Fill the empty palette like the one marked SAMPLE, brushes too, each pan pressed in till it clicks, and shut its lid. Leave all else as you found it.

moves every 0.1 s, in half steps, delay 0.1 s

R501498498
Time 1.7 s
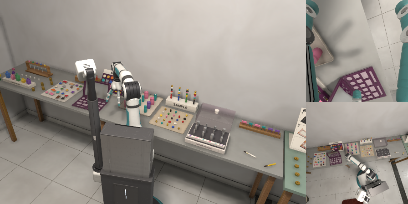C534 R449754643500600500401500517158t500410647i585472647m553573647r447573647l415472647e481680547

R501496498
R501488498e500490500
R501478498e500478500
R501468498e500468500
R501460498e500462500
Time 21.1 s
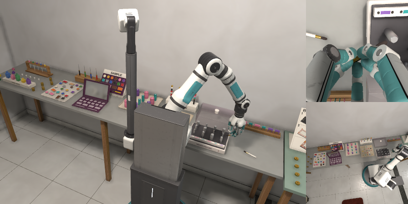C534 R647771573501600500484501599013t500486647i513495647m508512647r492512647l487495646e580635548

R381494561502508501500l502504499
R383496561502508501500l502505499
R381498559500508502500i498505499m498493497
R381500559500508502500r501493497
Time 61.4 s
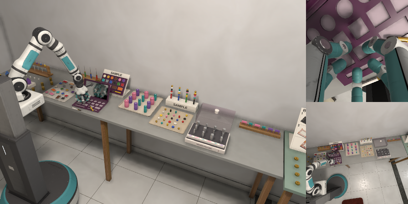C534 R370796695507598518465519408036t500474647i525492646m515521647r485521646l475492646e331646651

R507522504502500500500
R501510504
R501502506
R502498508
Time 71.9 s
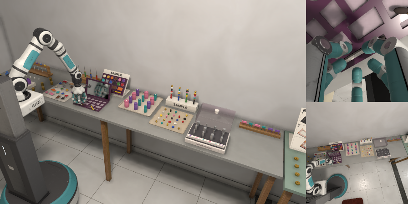C534 R360794693500600500460500408036t500474646i525492646m515521646r485521646l475492646e324643652

R500460498
R500476500
hold
hold
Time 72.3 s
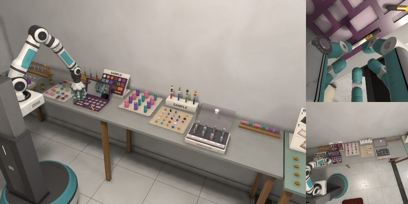C534 R360787693500600500460500408036t500474646i525492646m515521646r485521646l475492646e321640650

hold
R510500491500498500500
R519500487500492500500
R523500486500480500500
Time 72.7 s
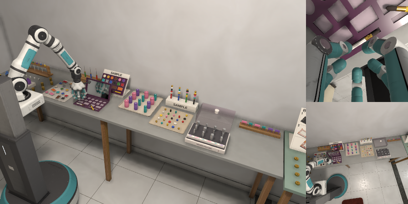C534 R361787693500600500461500408036t500474646i525492646m515521646r485521646l475492646e322640650

R522498488500466500500
R522498488500452500500
R522498488502440500500
R520500489500436500500
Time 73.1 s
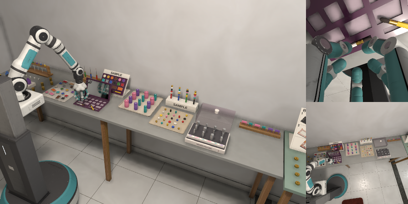C534 R365787690500600500484500401036t500474646i525492646m515521646r485521646l475492646e324641649

R518500489500438500500
R516500490500438500500
R517498487500436500500
R518498489500436500500
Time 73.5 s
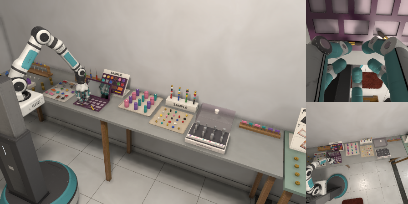C534 R370787688500600500531500405036t500474646i525492646m515521646r485521646l475492646e326642647

R516500490500436500500
R514500490500438500500
R514498490500438500500
R516498490500436500500
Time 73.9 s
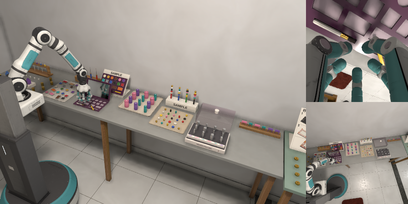C534 R373787686500600500571500430036t500474646i525492646m515521646r485521646l475492646e328642647

R516500490500436500500
R516500490500436500500
R516498490500438500500
R518498489500438500500
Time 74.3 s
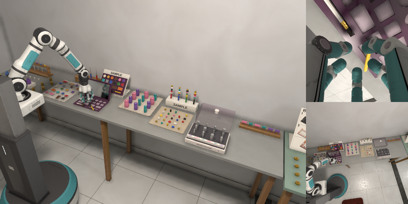C534 R377788684500600500596500471036t500474646i525492646m515521646r485521646l475492646e330643646

R518500489500436500500
R520500489500436500500
R520500489500440500500
R520498489500450500500
